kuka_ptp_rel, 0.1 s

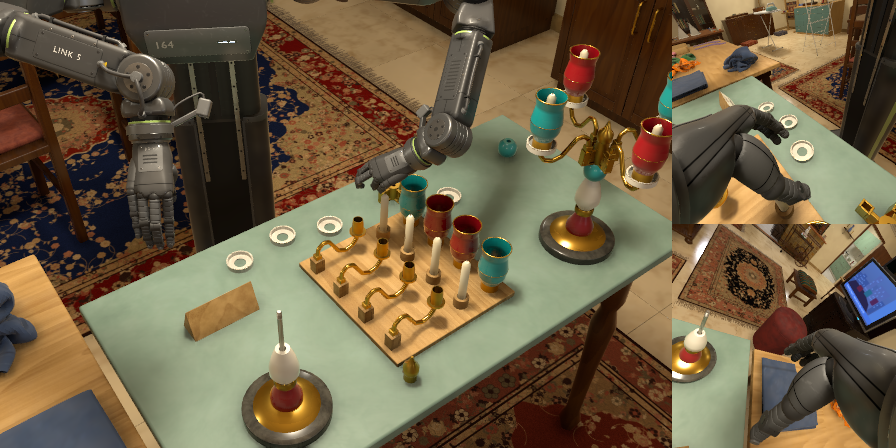R joints 109 22 -109 97 69 -68 82, 575 -25 368, 0 0 -100, 100 0 0, 81, tips 13 -10 103, 18 89 104, 3 90 105, -11 90 102, -24 88 86. L joints 41 88 -83 107 128 -61 -73, 240 334 153, -49 -11 -86, -25 97 1, 57, tips 12 -4 105, 20 -74 105, 6 -74 105, -8 -34 56, -18 -33 50. Torso joints 819. Base. Camera 1412 151 1090, -74 6 -67, 9 100 -1

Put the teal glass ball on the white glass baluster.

L: PTP_REL {A1 -0.99, A2 0.63, A3 -0.50, A4 -1.90, A5 -0.62, A6 -2.09, A7 -4.70}
L: GRIP(57.3)
